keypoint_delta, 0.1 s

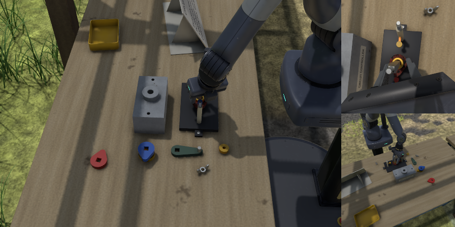R 84 905 864, -12 93 36, 95 0 32, 44. Base. Camera 958, -1 75 66, 100 1 0

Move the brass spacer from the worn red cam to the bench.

R501500500537499513461499488 B500500500
